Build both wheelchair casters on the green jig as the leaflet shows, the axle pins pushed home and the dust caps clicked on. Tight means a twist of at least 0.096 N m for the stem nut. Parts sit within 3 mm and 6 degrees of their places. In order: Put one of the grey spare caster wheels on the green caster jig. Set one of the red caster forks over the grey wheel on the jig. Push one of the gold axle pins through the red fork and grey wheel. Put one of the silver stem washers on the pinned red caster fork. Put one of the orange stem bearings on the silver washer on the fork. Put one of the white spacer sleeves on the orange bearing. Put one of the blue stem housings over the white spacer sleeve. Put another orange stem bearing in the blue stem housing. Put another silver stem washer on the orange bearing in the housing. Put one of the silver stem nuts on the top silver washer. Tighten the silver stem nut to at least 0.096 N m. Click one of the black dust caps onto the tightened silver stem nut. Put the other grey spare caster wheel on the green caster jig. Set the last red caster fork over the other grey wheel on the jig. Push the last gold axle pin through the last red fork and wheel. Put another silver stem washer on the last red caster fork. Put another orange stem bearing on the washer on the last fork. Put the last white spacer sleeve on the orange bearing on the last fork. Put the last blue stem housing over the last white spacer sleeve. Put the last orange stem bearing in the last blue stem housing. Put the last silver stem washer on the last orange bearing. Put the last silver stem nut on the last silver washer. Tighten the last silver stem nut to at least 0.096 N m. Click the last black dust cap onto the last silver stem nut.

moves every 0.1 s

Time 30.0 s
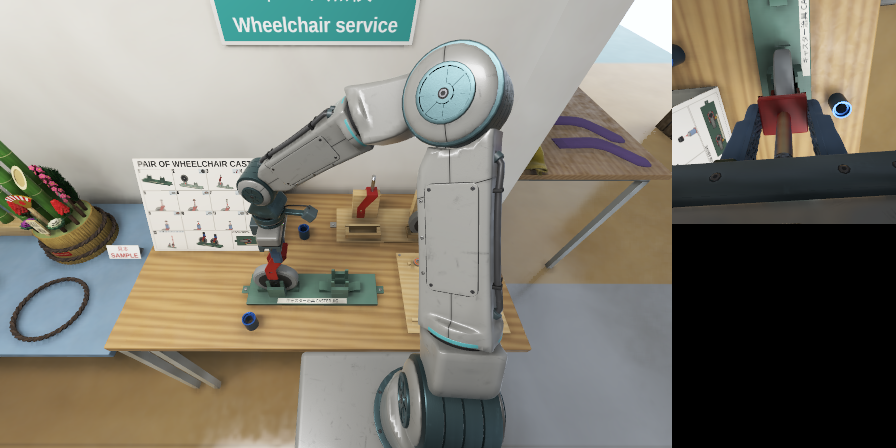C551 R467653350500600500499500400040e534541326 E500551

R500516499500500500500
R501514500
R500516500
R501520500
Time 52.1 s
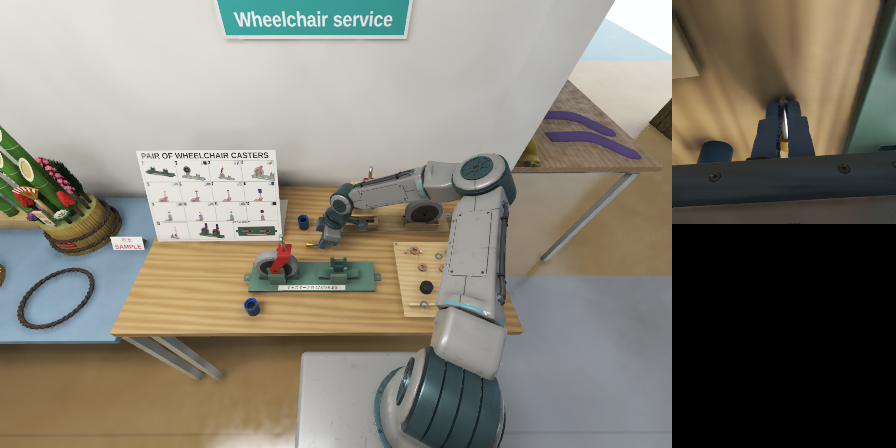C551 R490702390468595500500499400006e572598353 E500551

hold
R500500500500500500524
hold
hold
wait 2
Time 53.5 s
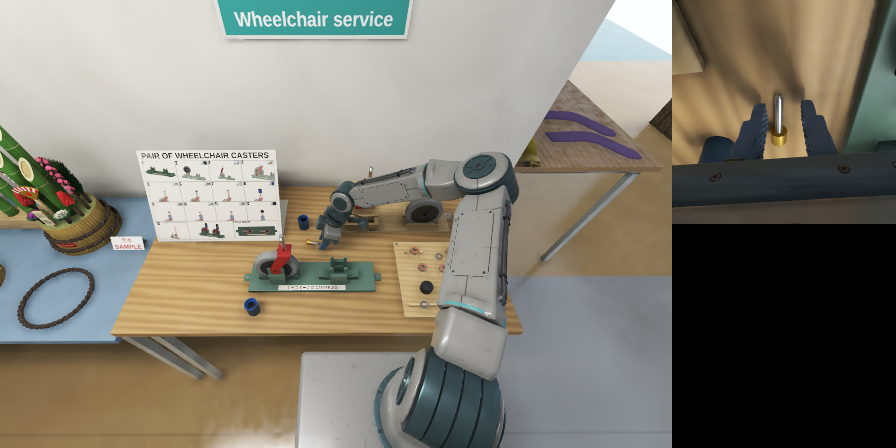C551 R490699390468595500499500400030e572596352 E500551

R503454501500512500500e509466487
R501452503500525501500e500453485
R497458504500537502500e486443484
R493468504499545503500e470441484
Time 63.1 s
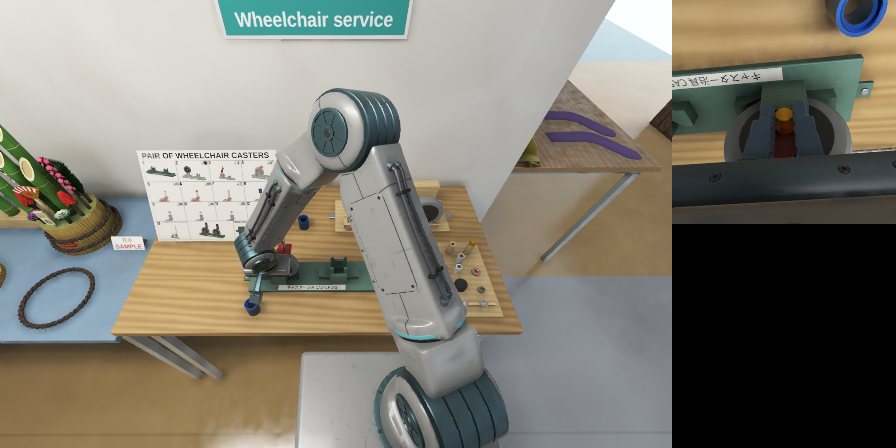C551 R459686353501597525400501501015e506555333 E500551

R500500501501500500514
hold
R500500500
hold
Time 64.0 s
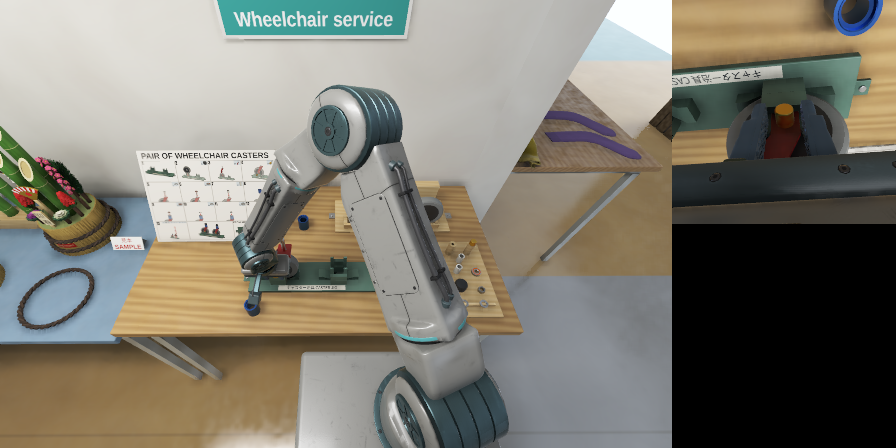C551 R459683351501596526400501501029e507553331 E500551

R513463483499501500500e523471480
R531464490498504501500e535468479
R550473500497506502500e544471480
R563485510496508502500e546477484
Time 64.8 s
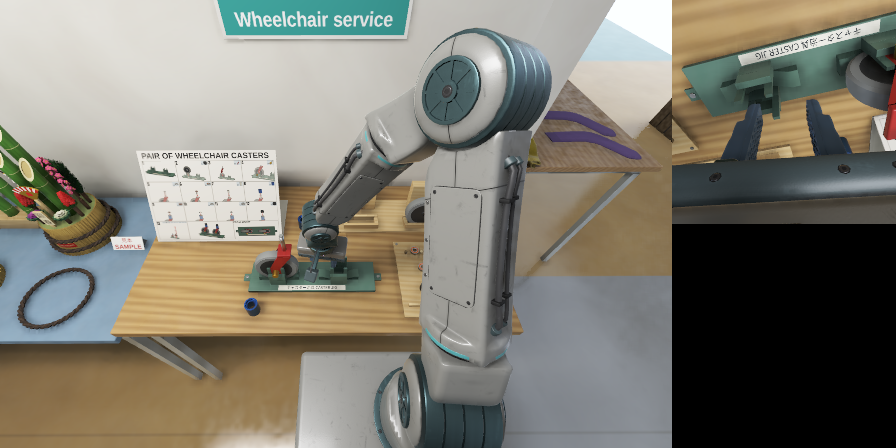C551 R498668354501598519401498516039e537536319 E500551

R569506520496509501500
R569508520496508501500
R569510520496508501500
R569512520496508501500
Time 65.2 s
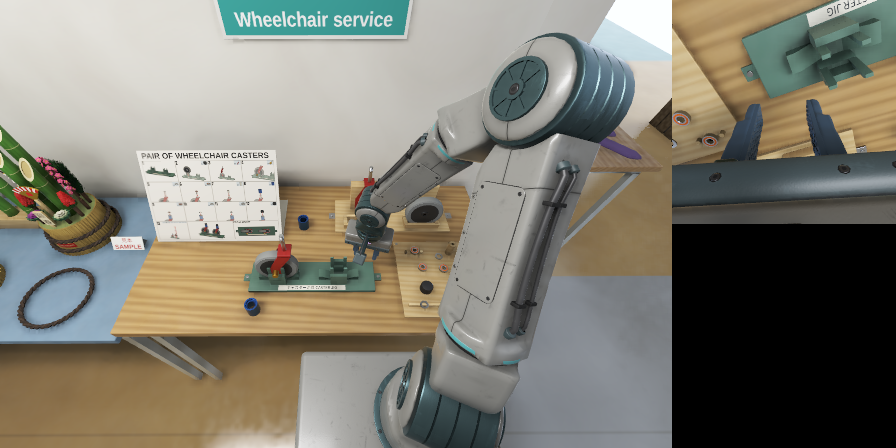C551 R526671361501599513404497528039e556538319 E500551

R568514520496508501500e552519503
R567516520496508500500e552523503
R567517519496508500500e549526502
R566519519496508500500
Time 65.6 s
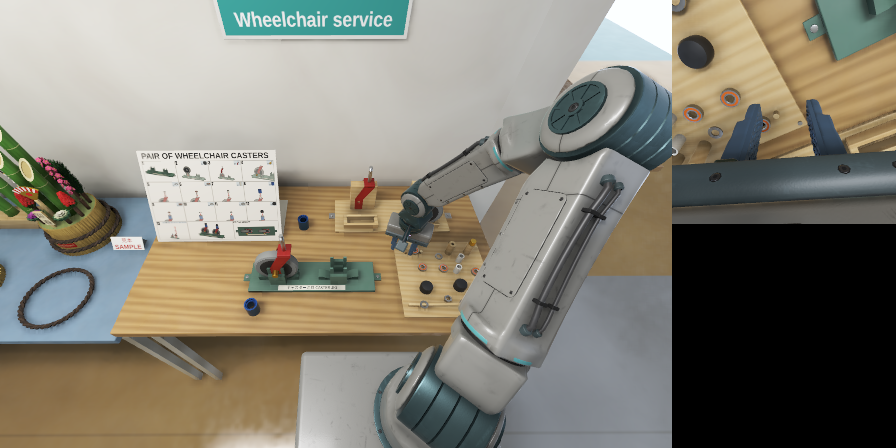C551 R553678369501600507408498539039e576547320 E500551

R566520519496507500500
R562521518496507500500
R556519516496507500500
R542514512498505500500e524524500
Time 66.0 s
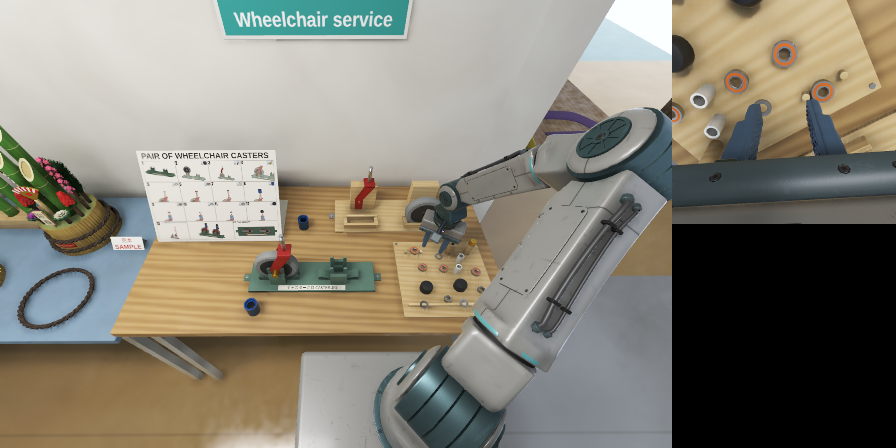C551 R578686375500600500412500548039e591559321 E500551

R527509508499503500500
R512504504
hold
hold
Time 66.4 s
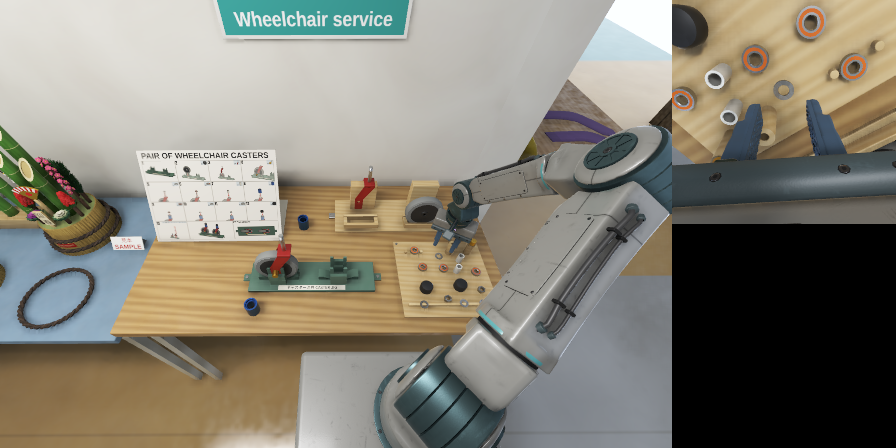C551 R585688377500600499414500550039e596563321 E500551

hold
hold
R500507500
R500514499
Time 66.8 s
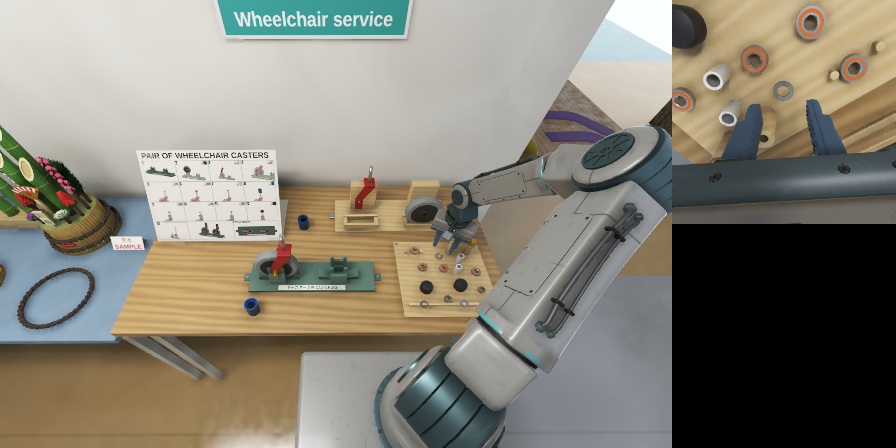C551 R585690377500600499414500550039e596564322 E500551

R500524499
R500528500
R500525500
R500516500
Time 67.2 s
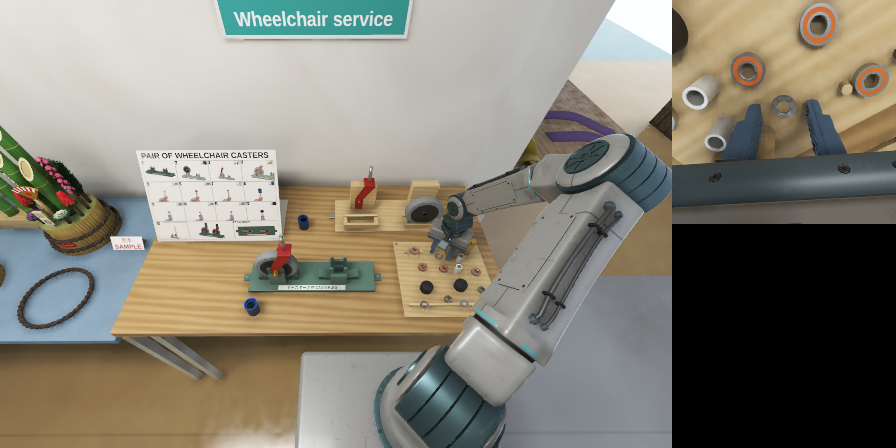C551 R585700377500600499414500550039e596570326 E500551

R500507499
R500502500
hold
R500500500500500500460
hold
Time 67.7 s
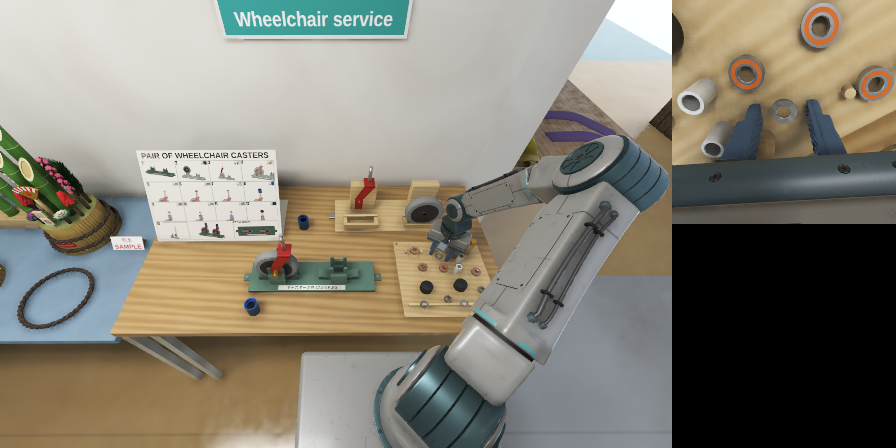C551 R585701377500600499414500550031e596571327 E500551

hold
hold
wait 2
R499493500
R498484500e500490493
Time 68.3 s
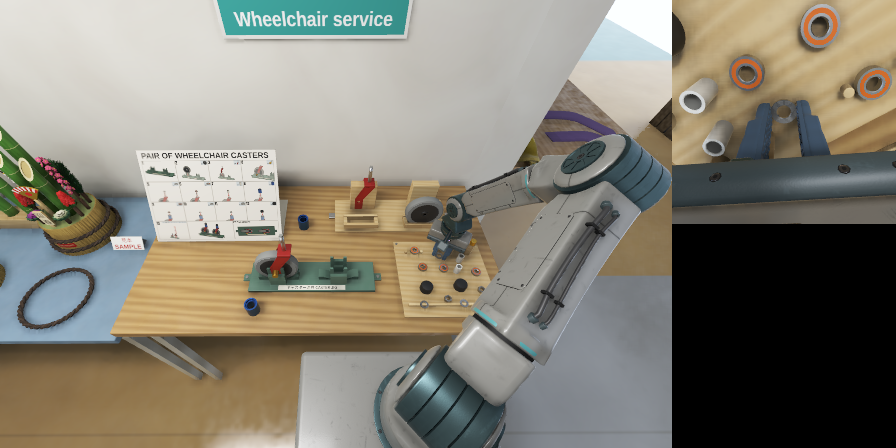C551 R585699377500600499414500550022e596570327 E500551

R490472499e496481490
R478466496e489474490
R461465494e478470494
R446469492e470471499
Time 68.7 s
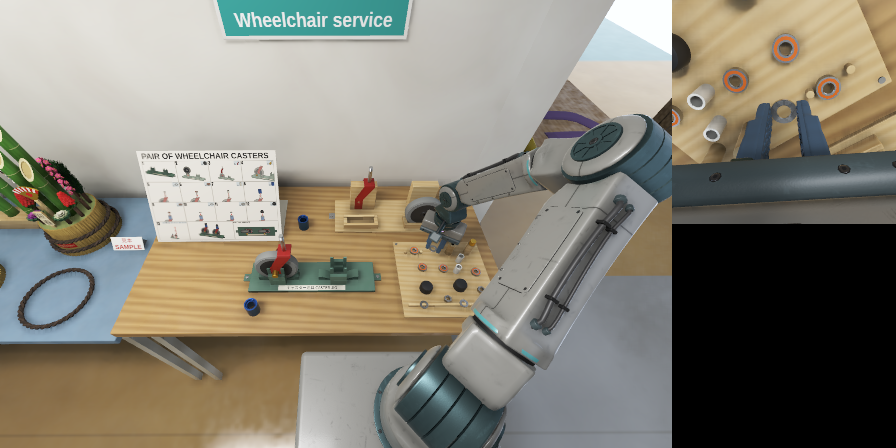C551 R574686376500600500414500550022e591561323 E500551

R439472491e465472501
R438473491e465474501
R438473490e466477499
R438473490e467479498
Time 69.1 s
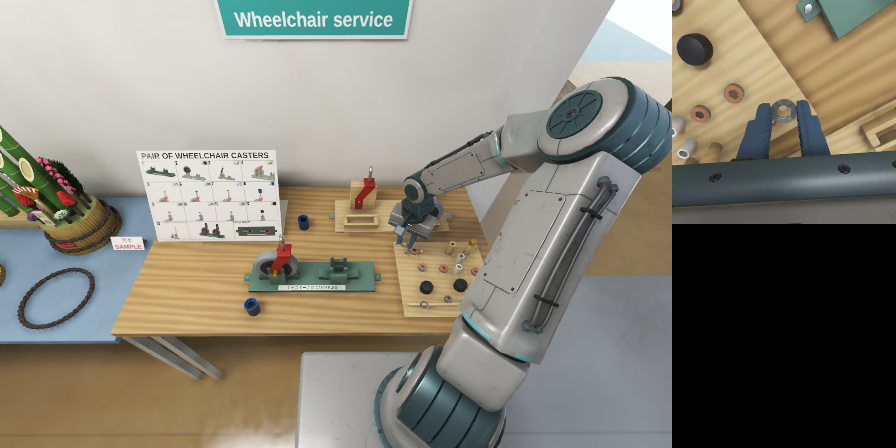C551 R549675372501600500414501550022e577550323 E500551

R438473490e467481497
R439472491e467482497
R438472491e468484497
R438472490e469487497
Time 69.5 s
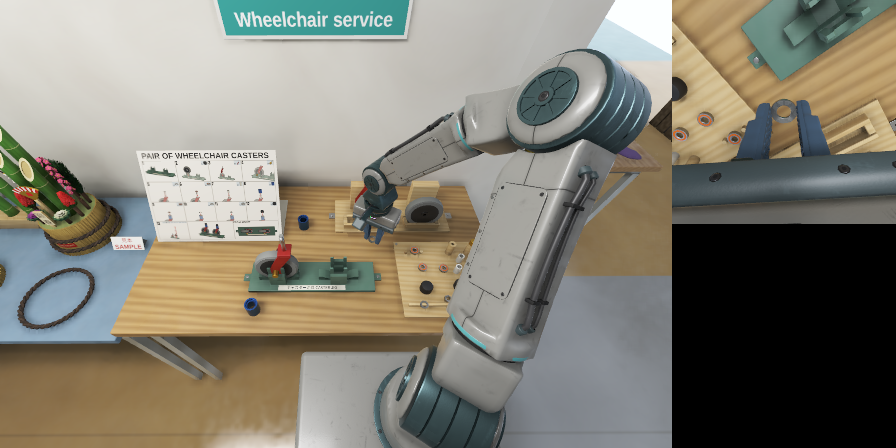C551 R524664369501600500414501550022e563542322 E500551

R438473490e470489497
R439473491e470491497
R439473491e471493499
R438473490e471495500
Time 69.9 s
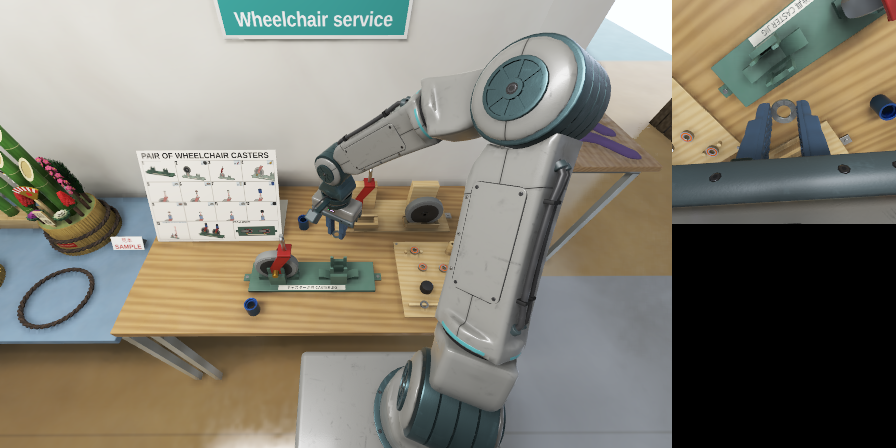C551 R499653365501600500414501550022e551538321 E500551

R438473491e471497501
R439473491e471499501
R443474491e473501502
R449477492e475502503
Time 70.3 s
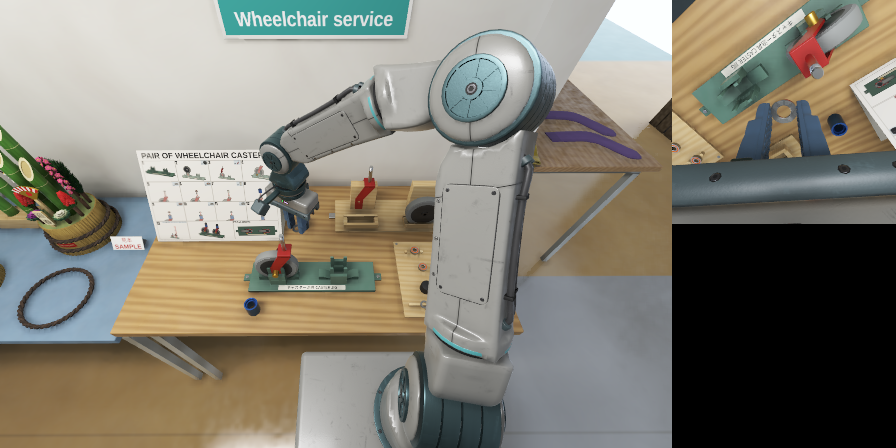C551 R475642362501600500414501550022e539537322 E500551

R463483494e481502503
R477490496
R490496498
hold
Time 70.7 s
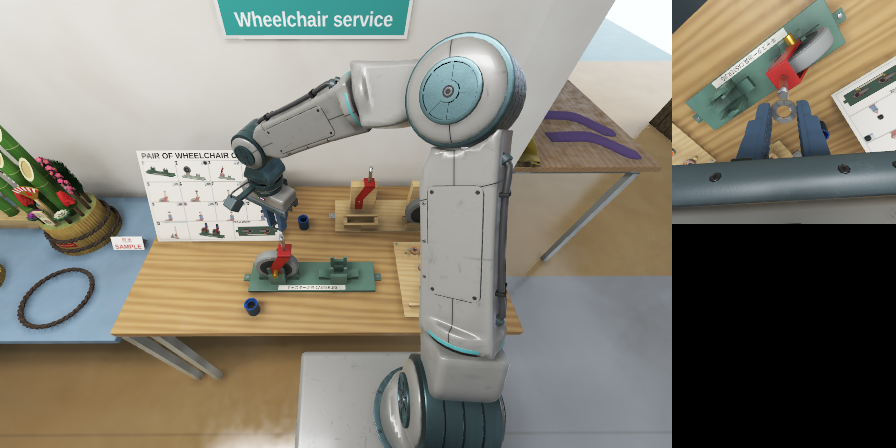C551 R466639361501600500414501550022e533538322 E500551

R500500501
hold
hold
hold
R501508500
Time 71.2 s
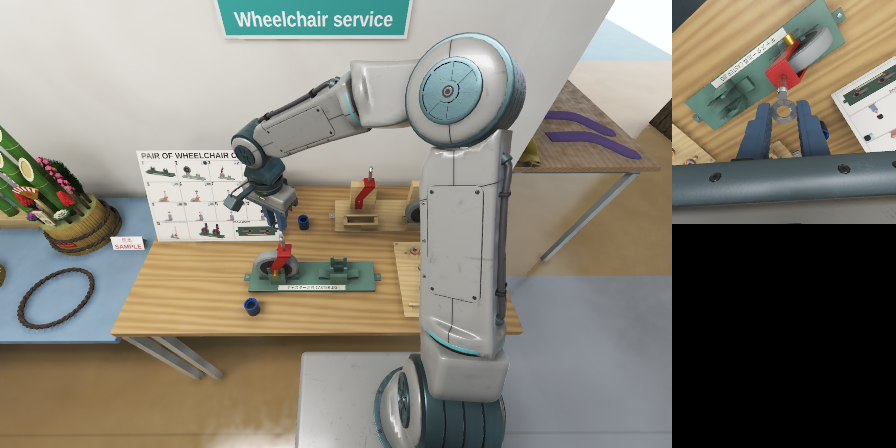C551 R467639361500600500414500550022e533538322 E500551

R502516500
R502522501
R501521501
R500518500
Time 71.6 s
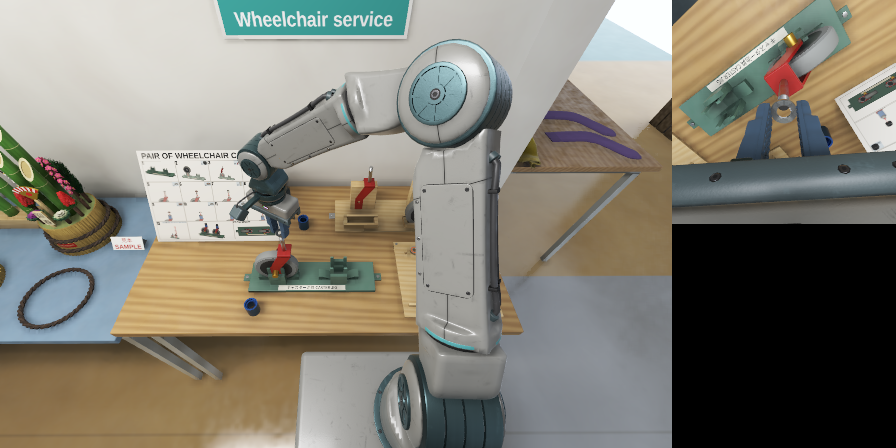C551 R467647361501600500414501550022e532541325 E500551

R500516499
R500519500
R500525500e495512513
R499530500e494514515
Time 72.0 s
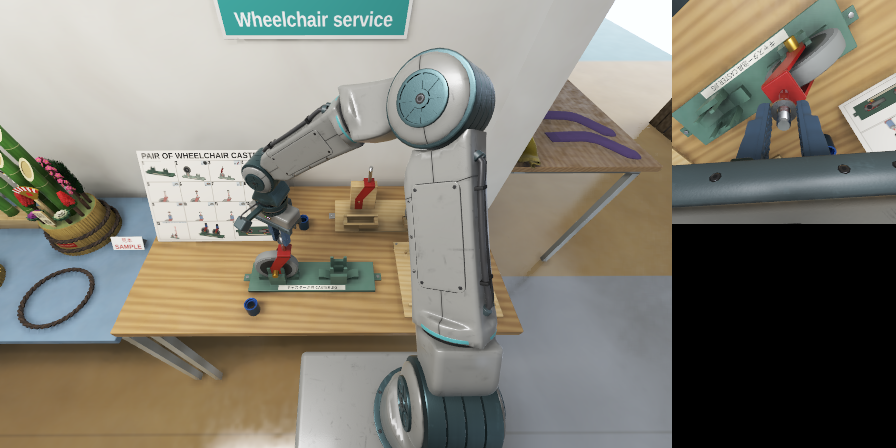C551 R467656361501600500414501550022e530544329 E500551

R500530500e493514514
R501523500
R500515500
R500507500
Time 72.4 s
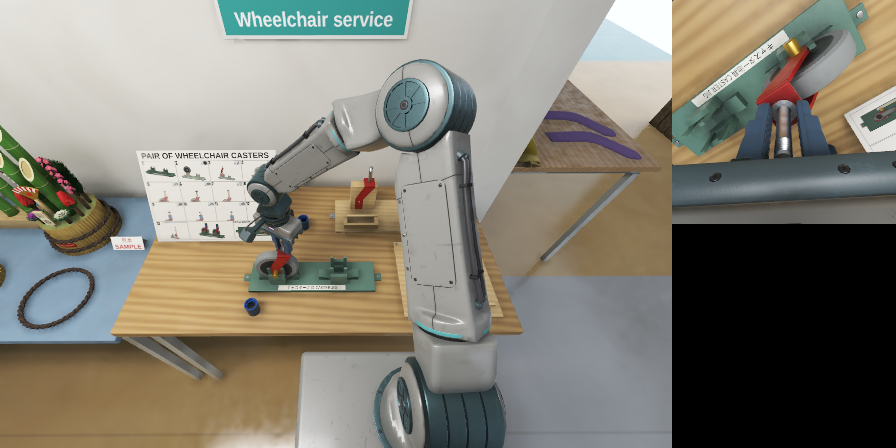C551 R467664361501600500414501550022e528548333 E500551

hold
hold
hold
R500500500500500500516
hold
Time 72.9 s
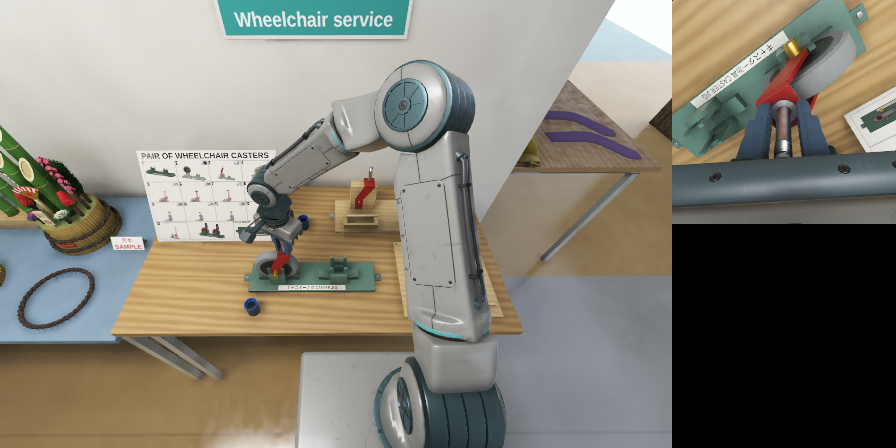C551 R467665361500600500414500550027e528549334 E500551

hold
hold
hold
hold
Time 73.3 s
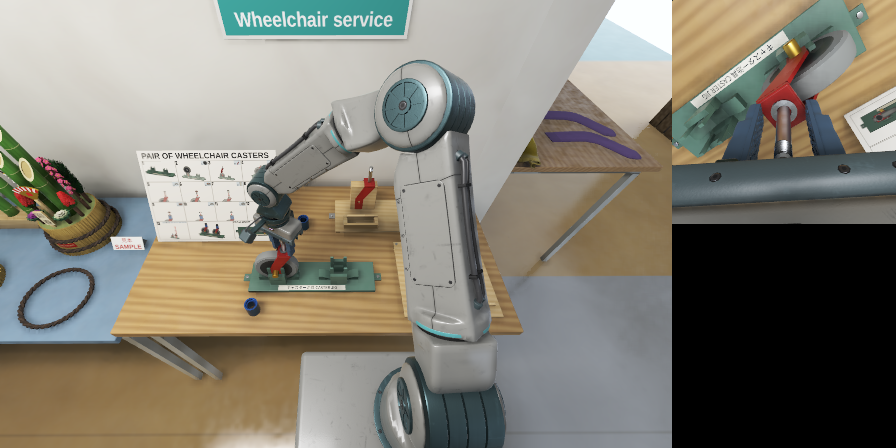C551 R467665361500600500414500550038e528549334 E500551

R500492500
R500482500
R501465500
R503452500e514480480
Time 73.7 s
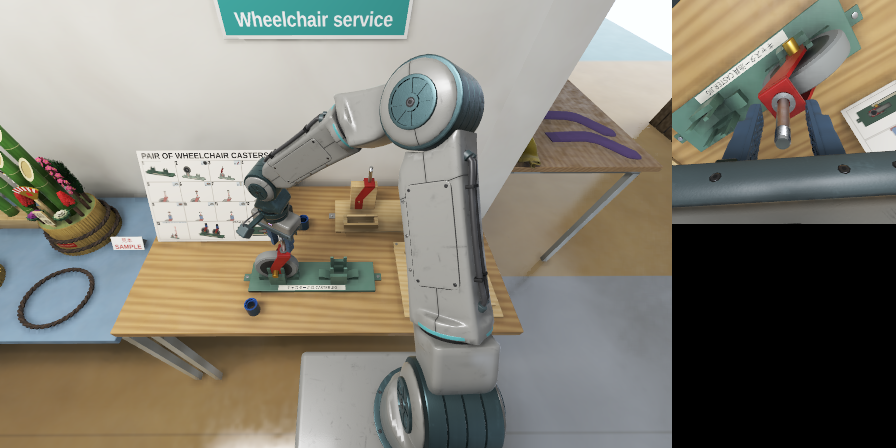C551 R467658361500600500414500550038e529545330 E500551

R510446501e520477475
R522449502e524477472
R541463504e530478470
R558478504500500500506e534480469
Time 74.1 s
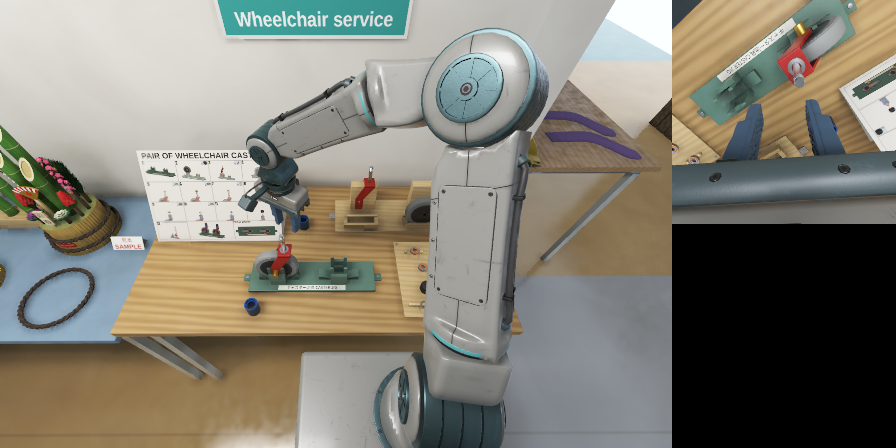C551 R475638362500600500414500550038e539536319 E500551

R569494505e534484471
R571503505e532489475
R570511505e529494481
R569517505e527498487
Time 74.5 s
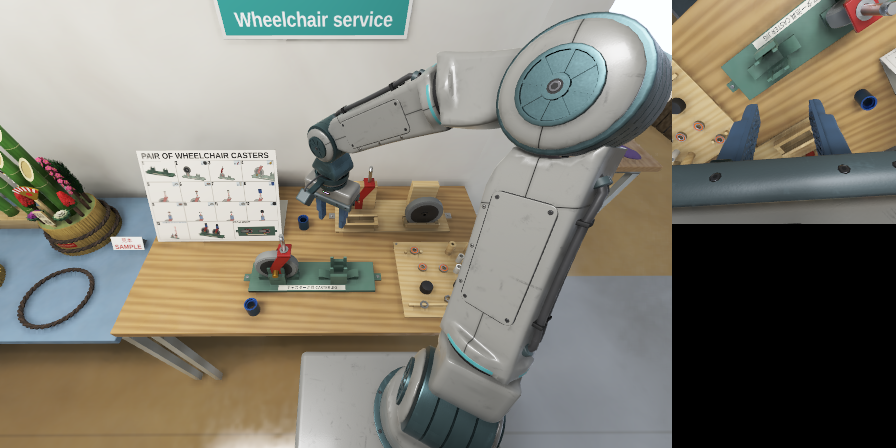C551 R503638363500600500414500550044e552531309 E500551

R567524505e527503494
R565530504e527507500
R561536504e528512507
R559540504e528516512
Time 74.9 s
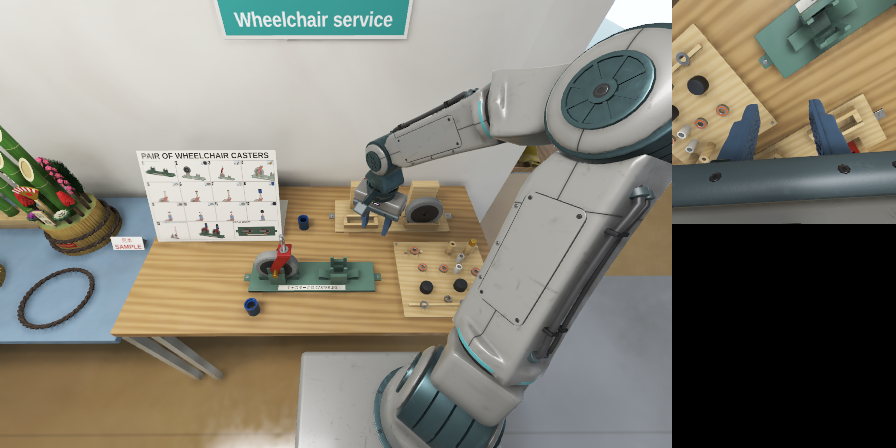C551 R529649365500600500414500550044e564533308 E500551

R555545504500500499500e528520517
R552548504e527524520
R549550504e527527522
R549550504e527530521
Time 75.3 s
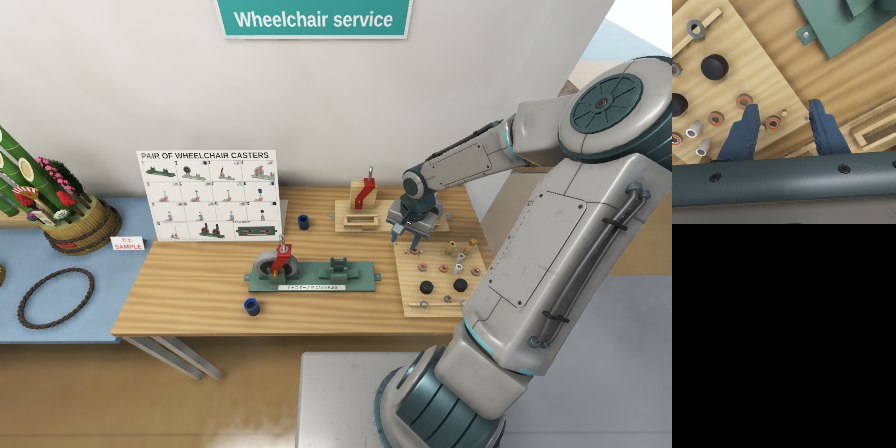C551 R551668366500600499414500550044e575542315 E500551

R547548503e526530519
R542544503
R531532502
R519520502
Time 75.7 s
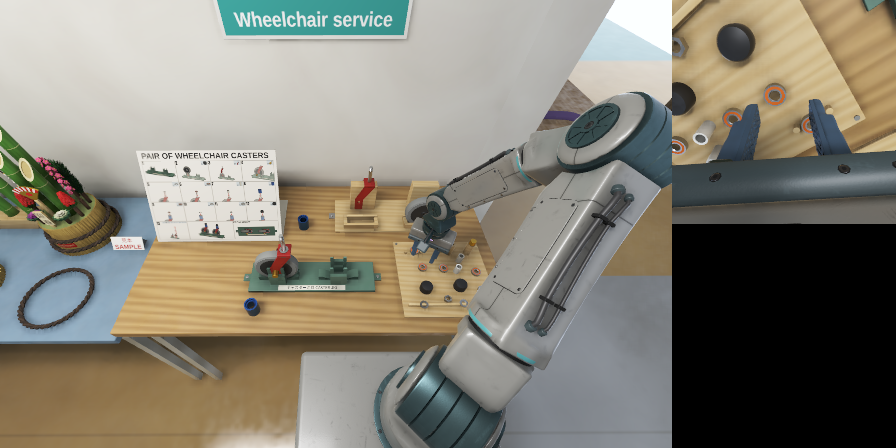C551 R567686366500600499414500550044e585554322 E500551

R509508501
R503503500
hold
hold
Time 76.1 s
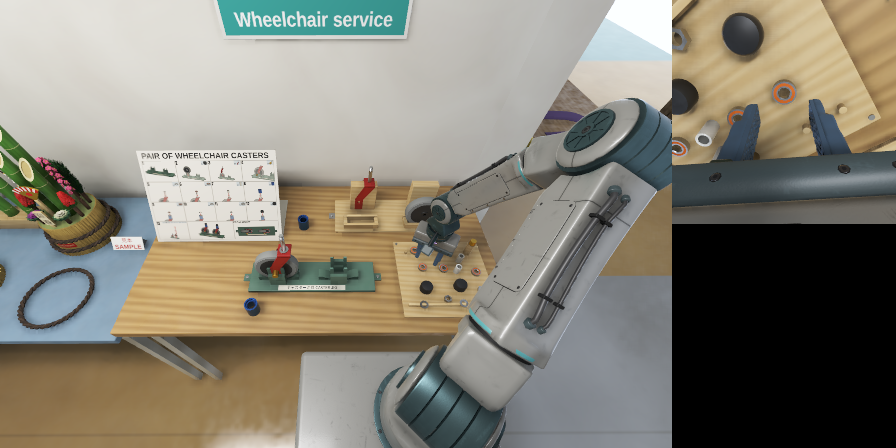C551 R570688367500600500414500550044e586556323 E500551

hold
R500506500
R500514500
R500523500
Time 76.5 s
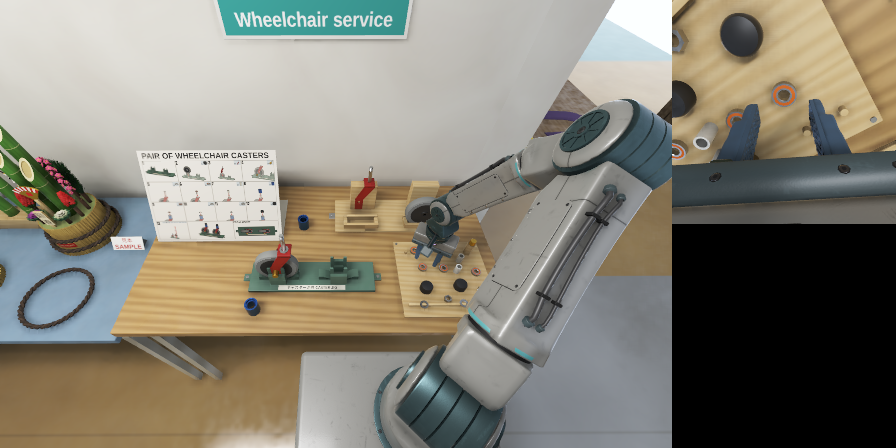C551 R570691367500600500414501550044e586557324 E500551

R500527500
R500523500e500517514
R499516500
hold
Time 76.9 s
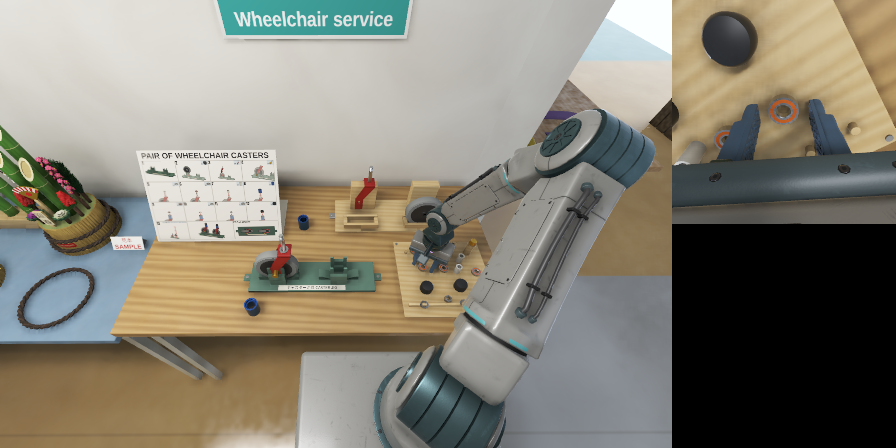C551 R570700367500600499414501550044e586563330 E500551

R500502500
hold
R501500500500500500460
R500500500500500500460
